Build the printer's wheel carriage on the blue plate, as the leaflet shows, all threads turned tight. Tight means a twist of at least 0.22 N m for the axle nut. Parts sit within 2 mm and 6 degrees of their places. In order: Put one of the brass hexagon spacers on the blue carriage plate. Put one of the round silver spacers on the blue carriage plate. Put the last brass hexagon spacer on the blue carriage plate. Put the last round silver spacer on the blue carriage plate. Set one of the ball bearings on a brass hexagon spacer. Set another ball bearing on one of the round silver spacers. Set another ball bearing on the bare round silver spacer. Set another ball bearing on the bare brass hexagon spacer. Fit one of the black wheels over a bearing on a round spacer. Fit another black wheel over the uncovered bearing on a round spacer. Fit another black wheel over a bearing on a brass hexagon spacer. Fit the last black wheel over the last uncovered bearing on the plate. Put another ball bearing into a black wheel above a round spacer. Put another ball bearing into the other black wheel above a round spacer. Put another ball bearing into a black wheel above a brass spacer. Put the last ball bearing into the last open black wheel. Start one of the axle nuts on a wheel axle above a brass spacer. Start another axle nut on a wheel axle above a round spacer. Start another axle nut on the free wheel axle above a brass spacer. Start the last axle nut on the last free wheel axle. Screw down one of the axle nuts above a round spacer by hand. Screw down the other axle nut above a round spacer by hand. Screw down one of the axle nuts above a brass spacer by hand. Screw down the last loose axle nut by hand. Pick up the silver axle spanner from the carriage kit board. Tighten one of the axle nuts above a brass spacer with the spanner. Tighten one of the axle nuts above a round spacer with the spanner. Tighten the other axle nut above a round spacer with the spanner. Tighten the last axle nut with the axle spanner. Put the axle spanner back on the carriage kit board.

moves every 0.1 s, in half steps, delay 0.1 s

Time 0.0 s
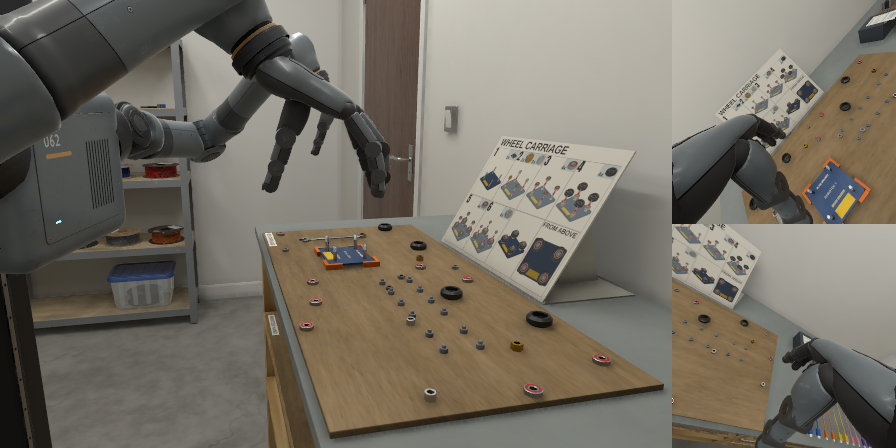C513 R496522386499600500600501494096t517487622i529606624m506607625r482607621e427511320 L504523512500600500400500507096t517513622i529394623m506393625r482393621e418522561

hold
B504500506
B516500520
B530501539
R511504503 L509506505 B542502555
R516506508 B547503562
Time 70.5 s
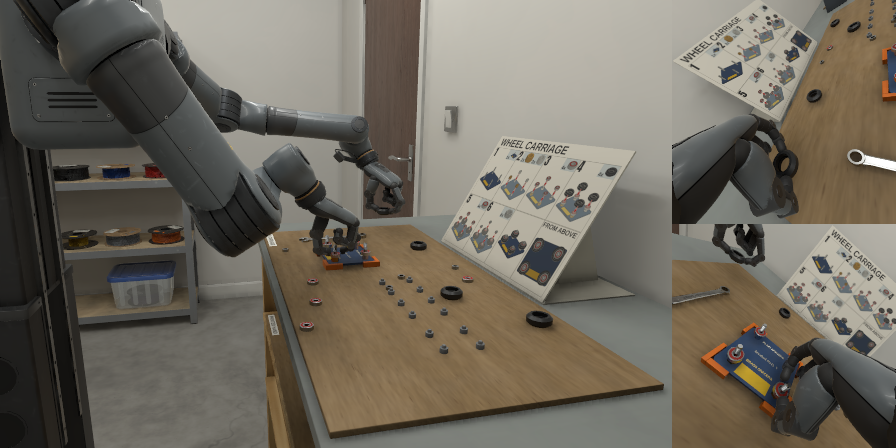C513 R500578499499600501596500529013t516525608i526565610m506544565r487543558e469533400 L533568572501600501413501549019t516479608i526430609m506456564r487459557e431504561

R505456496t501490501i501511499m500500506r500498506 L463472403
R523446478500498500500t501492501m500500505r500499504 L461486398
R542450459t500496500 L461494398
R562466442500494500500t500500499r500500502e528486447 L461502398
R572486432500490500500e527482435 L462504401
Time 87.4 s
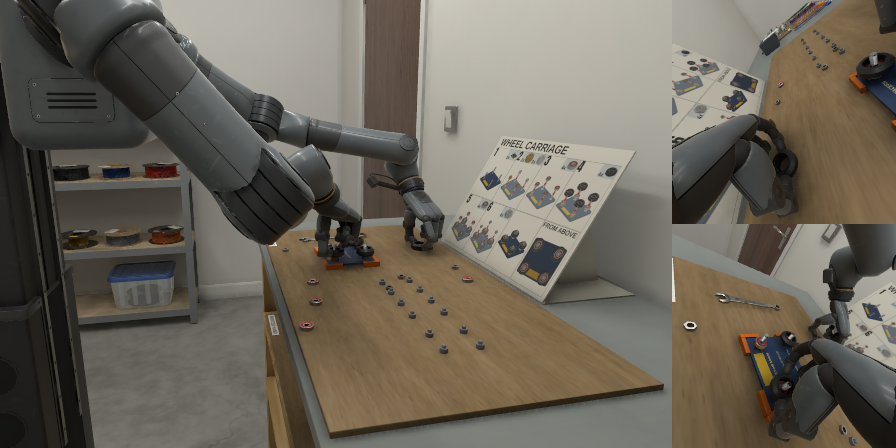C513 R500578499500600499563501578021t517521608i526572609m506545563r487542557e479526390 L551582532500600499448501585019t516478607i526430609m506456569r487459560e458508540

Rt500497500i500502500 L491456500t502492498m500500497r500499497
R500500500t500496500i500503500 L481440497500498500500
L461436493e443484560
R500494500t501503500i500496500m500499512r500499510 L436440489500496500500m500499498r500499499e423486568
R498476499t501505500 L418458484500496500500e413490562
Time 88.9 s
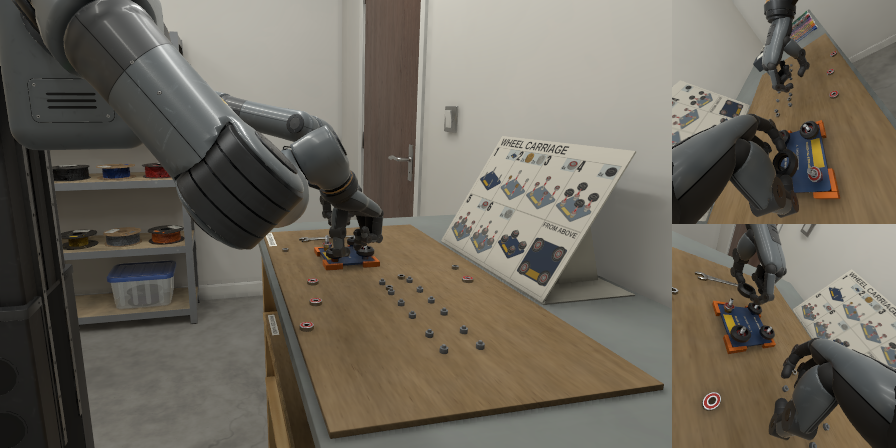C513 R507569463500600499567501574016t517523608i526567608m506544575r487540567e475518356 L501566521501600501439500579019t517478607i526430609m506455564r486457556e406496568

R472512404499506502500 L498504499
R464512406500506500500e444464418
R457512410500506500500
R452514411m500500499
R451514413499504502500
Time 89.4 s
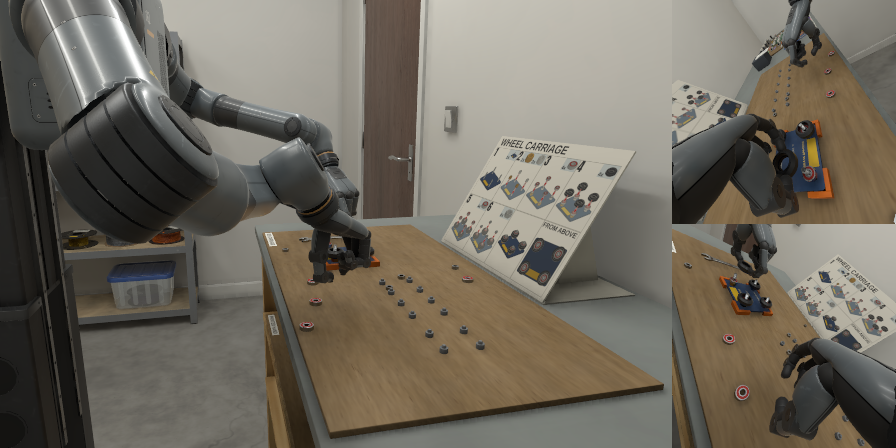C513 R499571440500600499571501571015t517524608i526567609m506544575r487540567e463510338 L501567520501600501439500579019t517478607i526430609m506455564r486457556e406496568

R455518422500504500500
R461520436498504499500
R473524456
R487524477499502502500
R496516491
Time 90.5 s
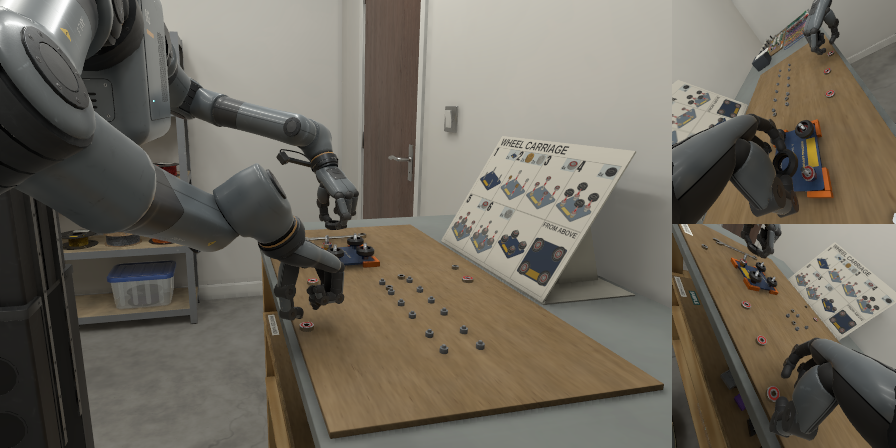C513 R489579423499600499573501568014t517525608i526567609m506544575r487540567e447500325 L500568520501600501439500579019t517478607i526430609m506455564r486457556e405496568

R499522502t500503500i500498501 L491530500t502494499
R500518500t500505500i500496501 L500526500i499507498
R500512500i500495500 L502520501
Ri500494500 L502514501t501494498
Rt500502500i500494500 L499510497
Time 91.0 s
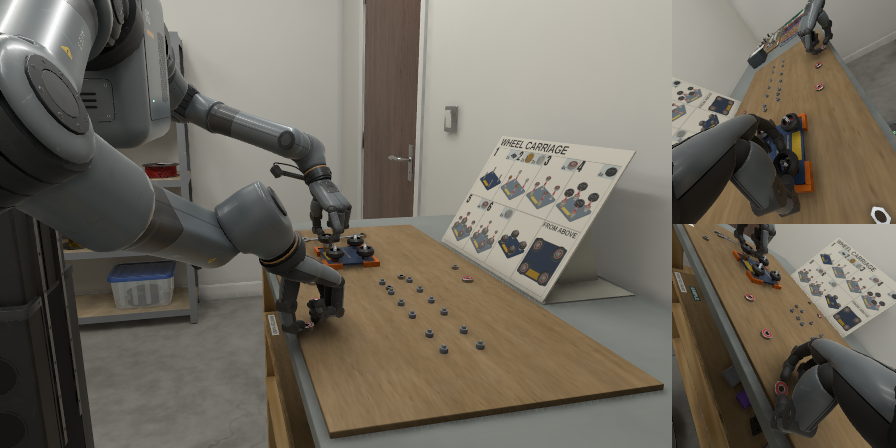C513 R489584423499600499573501568008t517529608i525563609m506544575r487540567e446504326 L497575521500600501439500579020t518478608i526430609m506455564r486457556e403499566

Rt500497500i500499500 L498504499
Rt500500499i500498498m500500499r500500499
Rt501502498m500500497r500500497
Rt501504498i500496498
Rm500500497r500500497 L500500500t501496499i500505498
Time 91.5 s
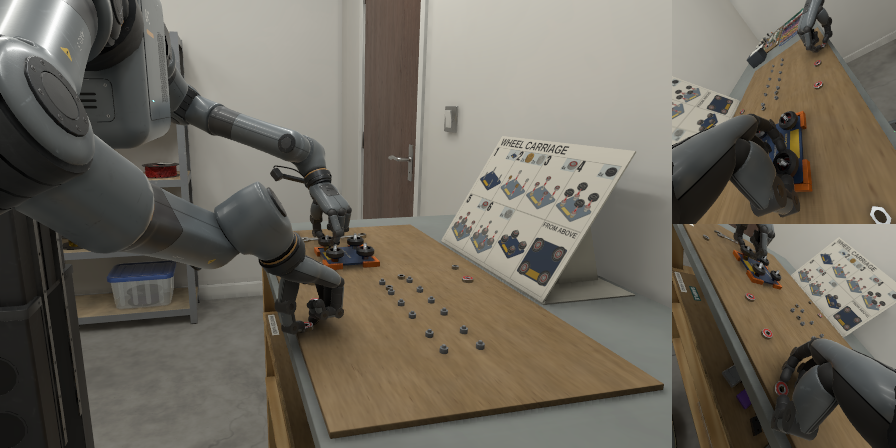C513 R488584423499600499573501568008t517528607i525560608m506544573r487540566e446504326 L497576520501600501439500579019t518478607i526430609m506455564r486457556e404499566

Rt500503499m500500497r500500497 L500502500t500499500i500502500
R500498500t500504499i499495498m500500497r500500497 L500504500t500501500i500499500
R500490500t500505499i499494498m500500497r500500497e506490497 L500506500t500502500i500499500
R502476501e510484494 Lt500502500i500498500
R510458507t501507498i499493497m500500497r500500497e518480496 Lt500503500i500498500
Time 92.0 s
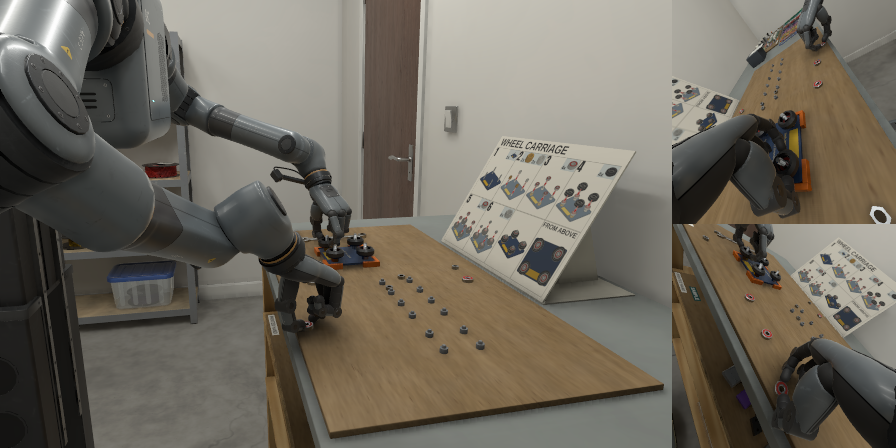C513 R488582423499600499573502568007t517529608i525560609m506544568r487540561e447502325 L497577520501600501439500579022t518480608i526428609m506455564r486457556e404500566

R523444517e528480499 Lt500504500i500496500
R541442533500498500500e545494513 Lt500503500m500500502r500501502
R560448550m500501498r500501498e560512527 L500498500t500496500i500504500m500501511r500502510
R570458560500498500500e569522541 L502478501t500489500i499511500
R575468563500498500500e573524550 L501454503t500488500i499512500
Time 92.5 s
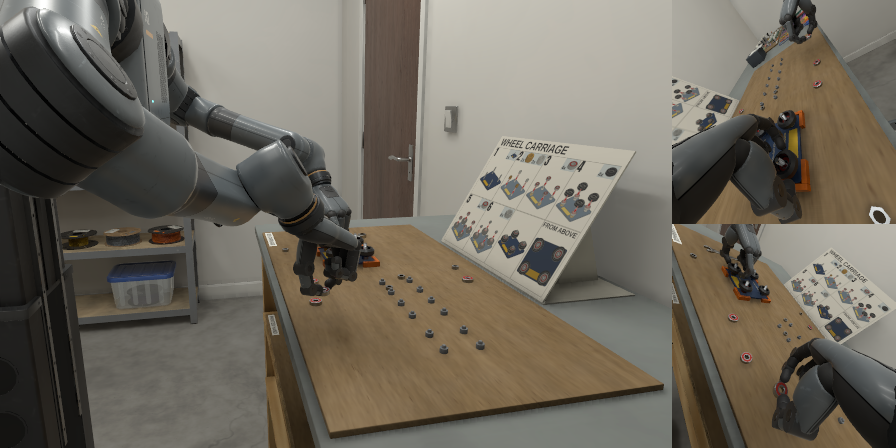C513 R499569431499600499573501569007t517529608i525560609m506545565r487541558e460502331 L497576520501600501439500579023t517481608i526427610m506456570r487459562e403498566

R576478565500496500500m500500499r500501499e572524556 L493434512500496500500t500499500i500501499
R577482568501496498500e569520562 L484426526498492499500t500504500i500502500r500500501
R576486570501496498500 L471440550498486499500t500502500i500502500
R574490569501496498500 L460462572499482502500t500498500
R573494572501496498500 L453482584499480502500t500496500
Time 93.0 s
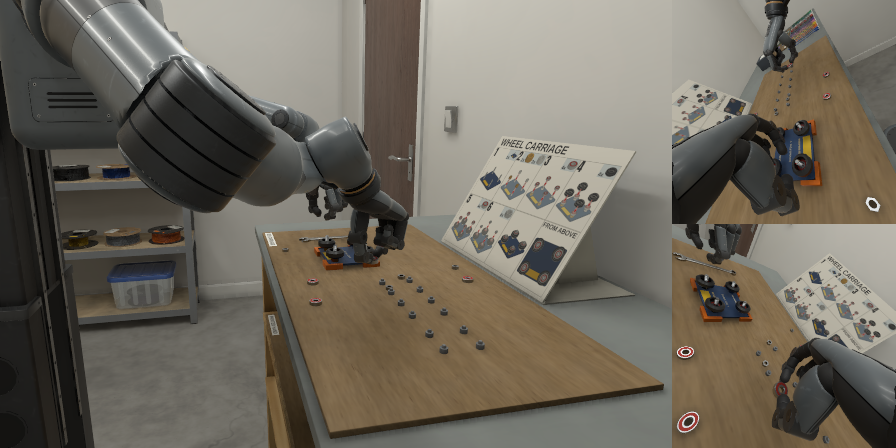C513 R519564449499600498570502571007t517529608i525560609m506545564r487542557e478507348 L492560528501600501433500574014t517477608i526435609m506456575r487460567e396479570

R572496574501496498500 L455494585500478500500t500495500
R567498579500496500500 L459500578500478500500t500499499i500502499
R561500582501496498500 L463504566499480502500t500497498i500504498m500500498r500500498
R549500587501496498500 L471508550501486503500t500500499i500500499m500500501r500501500
R534500593501496498500 L479510536502490501500t500499500i500501500m500500499r500500499
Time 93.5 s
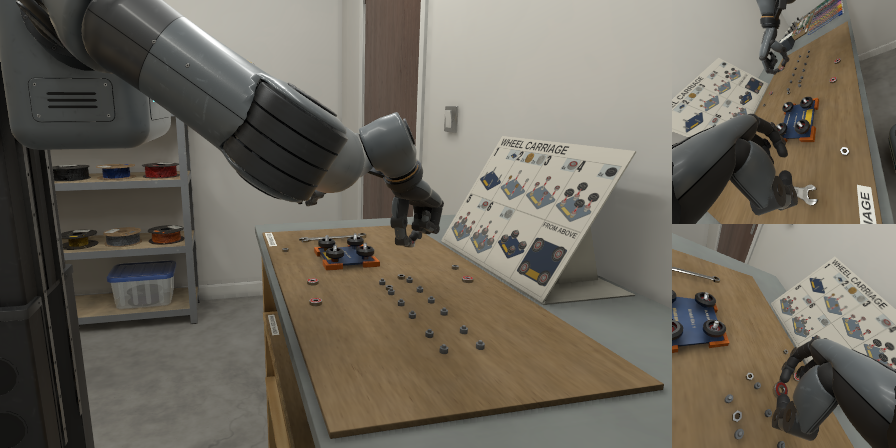C513 R537564471499600498567502574007t517529608i525560609m506545564r487542557e491509371 L481559548501600500420501561008t518472607i525439608m506456574r487460566e387465568

R504500595501496498500 L490506519t500499501i500497501m500500501r500500501
R475502593501496498500e510504575 L496504507500498500500
R446504580501496498500
R429504566
R424508550501498498500 L499498497
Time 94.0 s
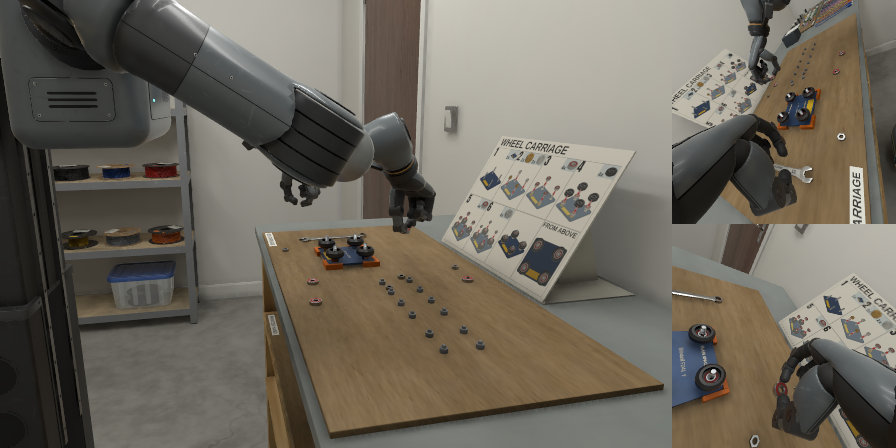C513 R532564495500600498564501577007t517529608i525560609m506545564r487542557e492511390 L479561552501600500418501558008t518471608i525436609m506456575r487460567e385466568

R432512539
R453520525500498500500
R475520514
R491514504
hold
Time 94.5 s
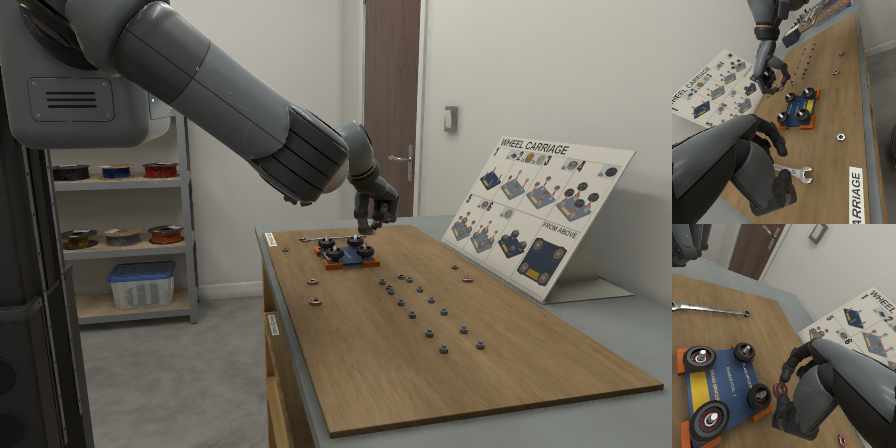C513 R519568502501600498563501578007t517529608i525560609m506545564r487542557e489515394 L479560551501600500419500558008t518471608i525436609m506456575r487460567e385466567

hold
hold
R492508502495500502500
R487516507490500502500
R490516506493500501500
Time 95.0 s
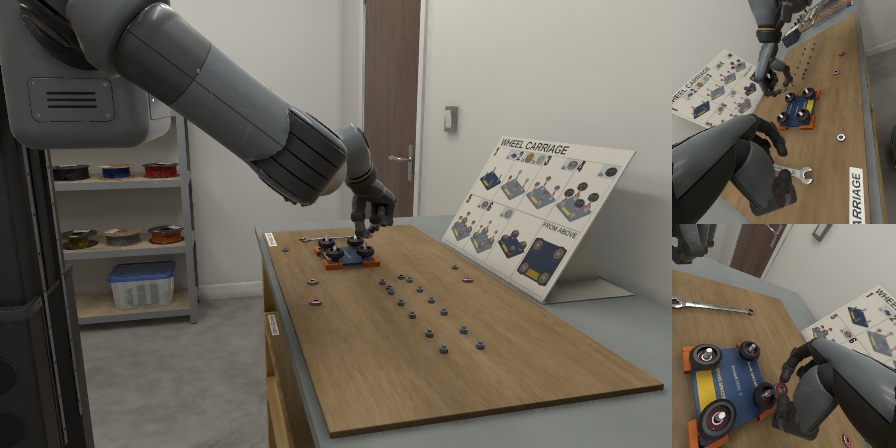C513 R517570503500600495563504578007t517529608i525560609m506545564r487542557e489515396 L479560551501600500419500558008t518471608i525436609m506456575r487460567e385466567

R496512503t502508496r500501500
R500510500
R501508498
R499508497
R498508499
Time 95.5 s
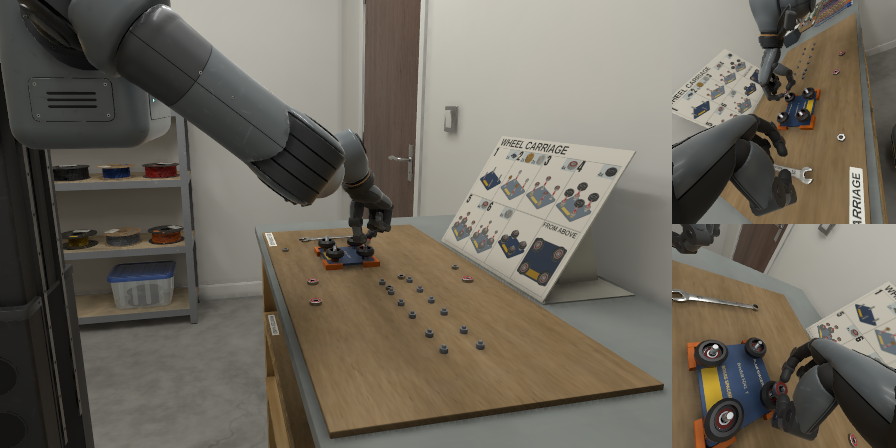C513 R517573503500600494563505578007t517529608i525560609m506545564r486543556e488516397 L479560551501600500419500558008t518471608i525436609m506456575r487460567e385466567

R500504500
hold
hold
R500506500t501504499i500497499
R500512500t499500500i500499500
R500512500t500499500i500501500
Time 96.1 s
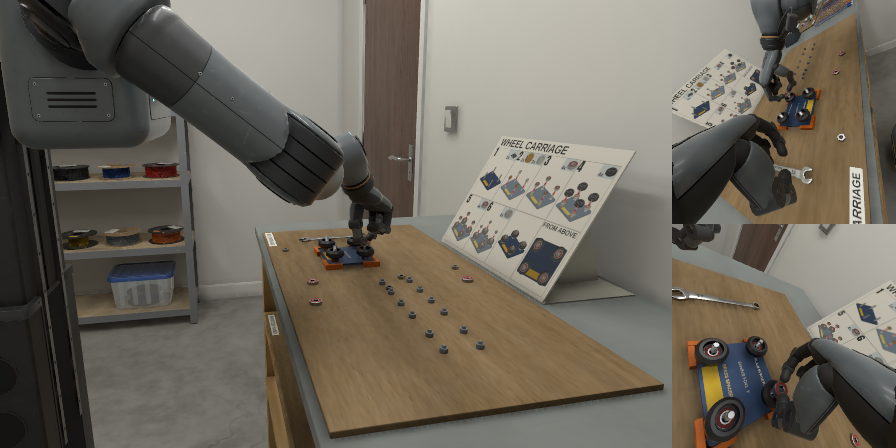C513 R517574503500600494563505578007t517529608i525560609m506545564r486543556e488516397 L479560551501600500419500558008t518471608i525436609m506456575r487460567e385466567

Rt500498500i500502500
Rt500497500i500503500
R500496500t500495500i501507500m500499505r500498504
R502478496t500497500m500499507r500499505e514486496
R511460492m500499508r500499505e519480490
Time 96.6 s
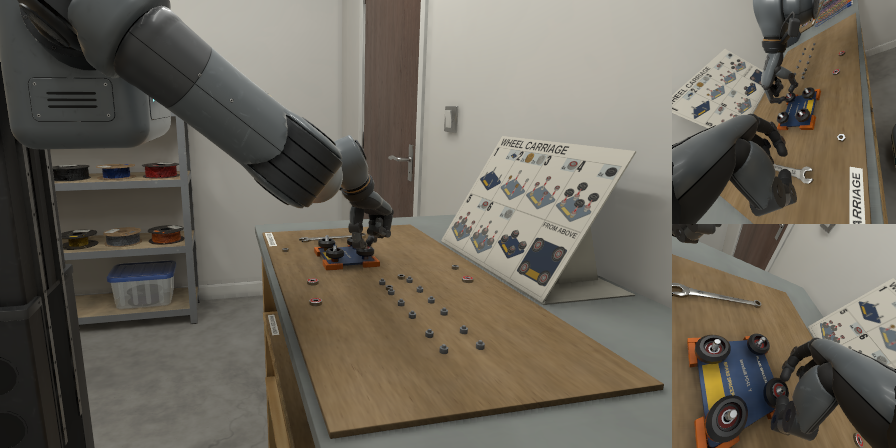C513 R517575503500600494563505578013t517525608i526565609m506544566r487542558e488515397 L479560551501600500419500558008t518471608i525436609m506456575r487460567e385466567

R540464476500498500500m500500506r500499506
R567478459500494500500t500501500m500500504
R584494447502492501500r500499504
R589504443502490501500
R592512442502486501500m500500501
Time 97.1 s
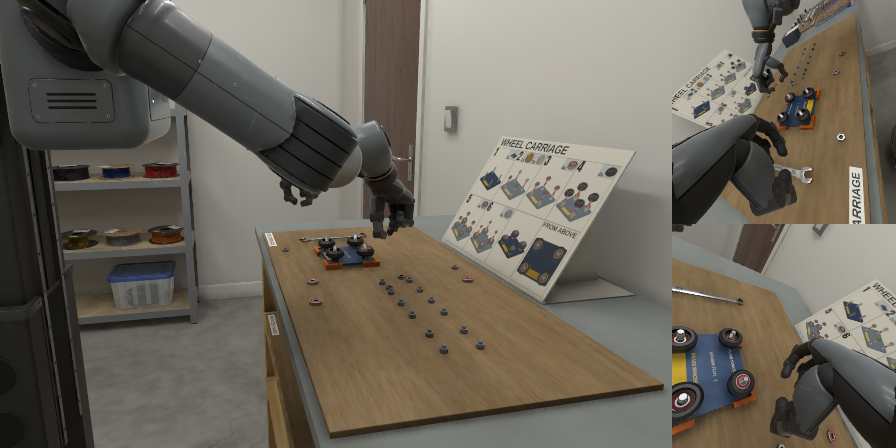C513 R529569496500600494560505580015t517525608i526568609m506543574r487540565e492511391 L479560551501600500419501558008t518471608i525436609m506456575r487460567e385466567

R591516444504484500500
R588518445504484500500
R588518445503484499500
R579518449503486499500
R564520459503488499500
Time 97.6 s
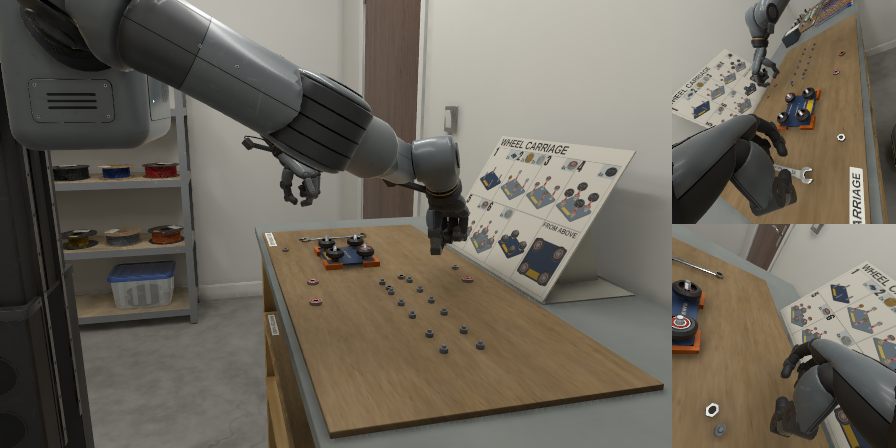C513 R556573480500600497547503588014t517525608i526568609m506543575r487540566e497503388 L479560551501600500419500558008t518471608i525436609m506456575r487460567e385466567

R544524473503490499500
R523520487
R507512495
R501504498
hold
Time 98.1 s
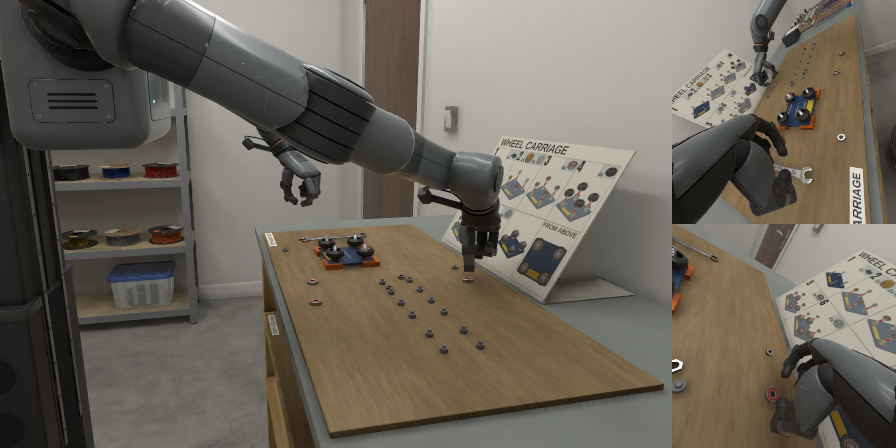C513 R564578475500600499542501591014t517525608i526568609m506543575r487540566e497503391 L479560551501600500419500558008t518471608i525436609m506456575r487460567e385466567

R500500500500498500500
hold
R500500500
R498502499
R500512500
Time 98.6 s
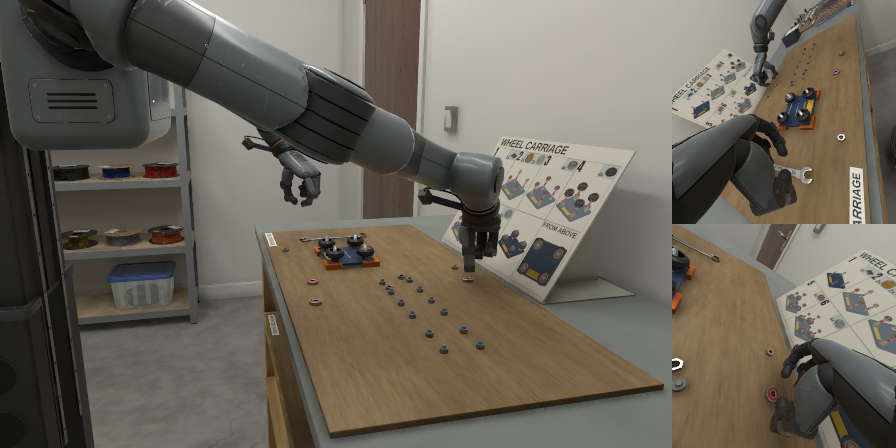C513 R564578475500600499541501591014t517525608i526568609m506543575r487540566e497503392 L479560551501600500419500558008t518471608i525436609m506456575r487460567e385466567

R500520500
R500524500
R500522500t501503500i500497500
R500516500t500505500i499494500
R501510498
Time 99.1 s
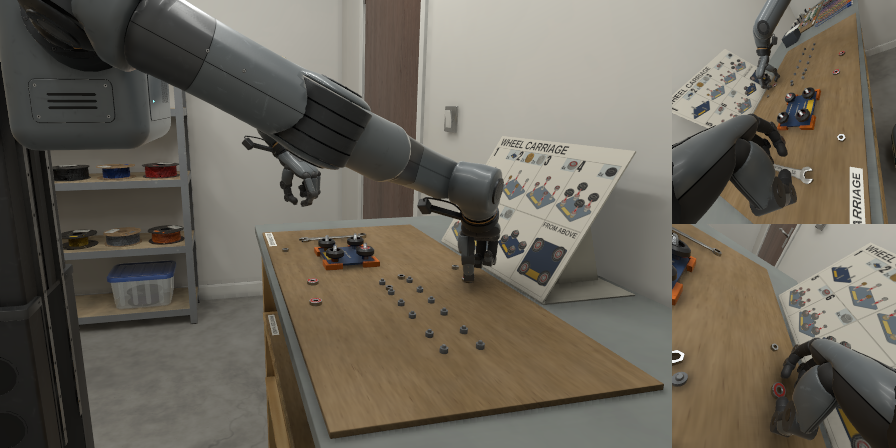C513 R564583475500600498541501591014t517525608i526567609m506543575r487540566e496505394 L479560551501600500419500558008t518471608i525436609m506456575r487460567e385466567

Ri500494500
Ri499494500
Rt501498499i500498498
R500502500t501501498i500497497m500500498r500500498
Rm500500497r500500497
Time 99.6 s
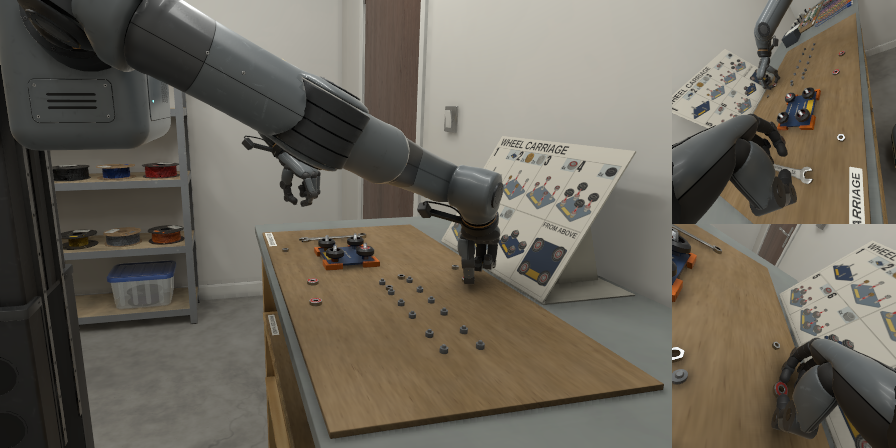C513 R564584475500600499541501591008t517528608i525560609m506543575r487540566e495505395 L479560551501600500419500558008t518471608i525436609m506456575r487460567e385466567

Rt501505498i500497499
Rm500500497r500500497
Rt500505499i499495499m500500497r500500497
R500500500t500505498m500500497
R500490500t500506498i499494498m500500497r500500497
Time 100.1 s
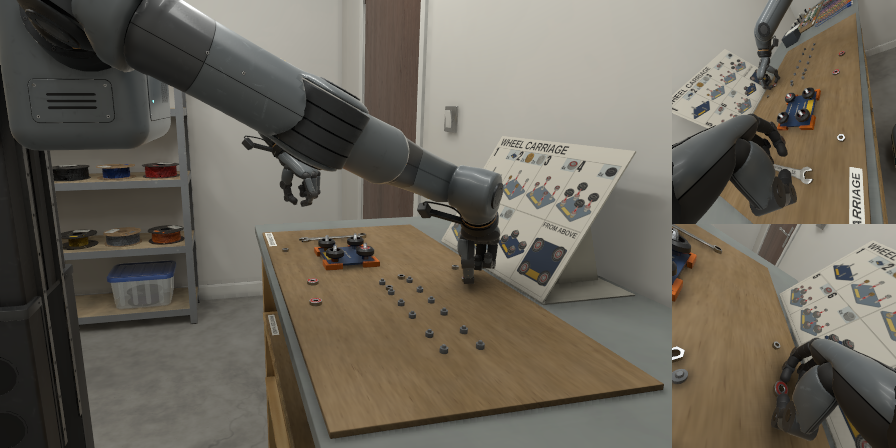C513 R564584475500600499541501591007t517529607i525561609m506544571r487540562e495505395 L479560551501600500419500558008t518471608i525436609m506456575r487460567e385466567

R500476500e507486486
R495456504500502500500t501507498i499493497m500500497r500501497e512480477
R487440511500504500500e511478470
R468432531500506500500t502507497m500500497r500501498
R449434550500506500500
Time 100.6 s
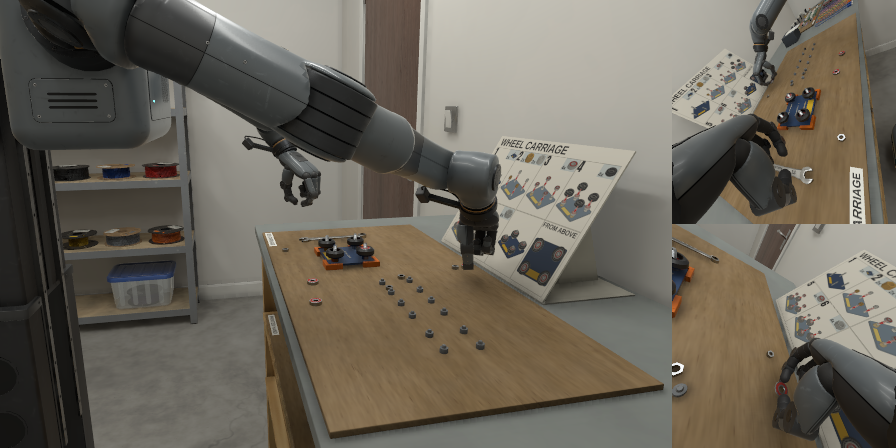C513 R563576476500600498542501591007t516529608i525560609m506544566r487541558e497502390 L479560551501600500419500558008t518471608i525436609m506456575r487460567e385466567

R432450564500508500500
R424470571500510500500m500501499r500501499
R420486578500512500500
R420494578500512500500
R419500577499512502500
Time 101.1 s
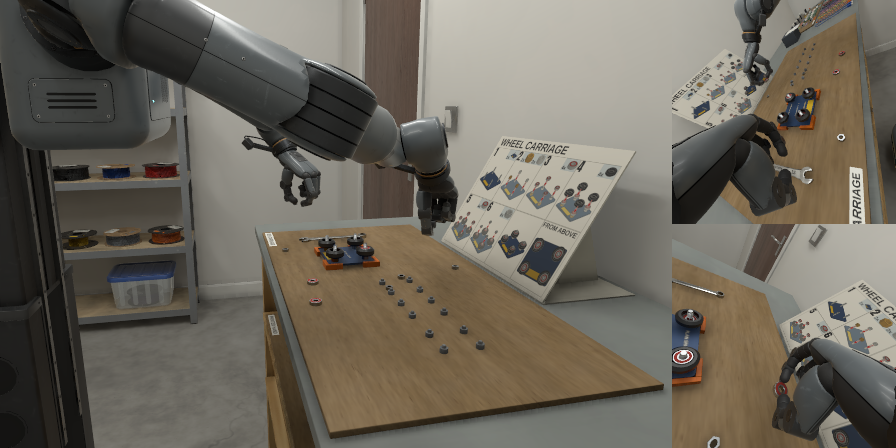C513 R543564495501600498551501586007t517529608i525560610m506544564r486542556e496504393 L479560551501600500419500558008t518471608i525436609m506456575r487460567e385466567

R419502577500512500500
R420502578500512500500e483518557
R421504576500510500500e481514558
R431508565500508500500e478514554
R441510555500508500500e476514549
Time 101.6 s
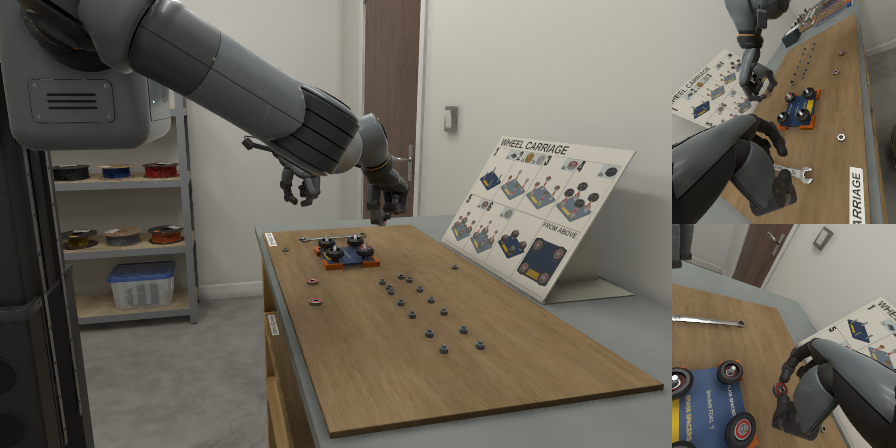C513 R524565513501600498559501581007t517529608i525560610m506545564r486542556e492508405 L479560551501600500419500558008t518471608i525436609m506456575r487460567e385466567

R461516536500506500500e482510534
R478518520
R492514507
hold
R501500498
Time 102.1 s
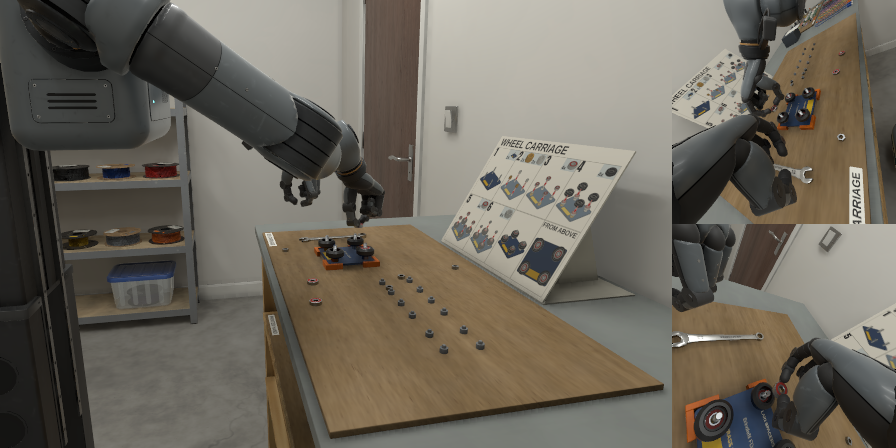C513 R514568522501600498562501578007t517529608i525560610m506545564r486542556e488511413 L479560551501600500419500558008t518471608i525436609m506456575r487460567e385466567

hold
R498500499503502499500
R492508502504502497500
R486514504505500496500
R489514503505500496500
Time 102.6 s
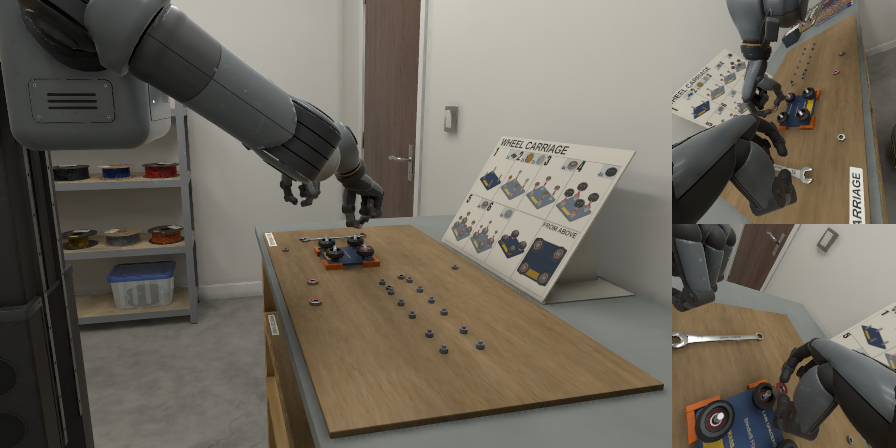C513 R513569522502600499563499578007t517529608i525560610m506545564r486542556e487512413 L479560551501600500419500558008t518471608i525436609m506456575r487460567e385466567

R497512501
R500510500
R500508500
R498508499
R498506499
